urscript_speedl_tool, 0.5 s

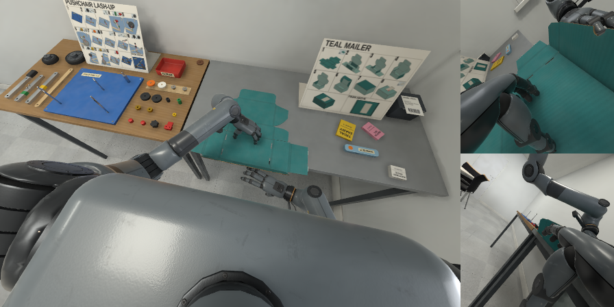R 114 688 159, -50 81 30, -72 -58 38, 96, tips 17 -37 106, 32 130 106, 6 131 107, -20 128 106. L 74 637 370, 2 100 1, -98 2 22, 83, tips 17 3 124, 28 -97 125, 6 -96 125, -17 -98 121. Base. Head 12 66. Camera 1455, 0 91 42, 100 0 0

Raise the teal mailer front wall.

speedl(in_tool([-0.047, 0.035, -0.086, 0.64, -0.05, -0.07]), a=5) # right
rq_move(0) # right
set_thumb([0.000, 0.000, 0.000]) # right
set_index([0.000, 0.000, 0.000]) # right
set_middle([0.000, 0.000, 0.000]) # right
set_ring([-0.002, 0.005, -0.004]) # right
speedl(in_tool([0.000, 0.000, 0.000, 0.00, 0.00, 0.00]), a=5) # left
rq_move(25) # left
set_thumb([0.000, 0.000, 0.000]) # left
set_index([0.000, 0.000, 0.000]) # left
set_middle([0.000, -0.003, -0.002]) # left
set_ring([0.000, 0.000, 0.000]) # left
set_base([0.000, 0.000, 0.000])
set_head([0.00, 0.00])
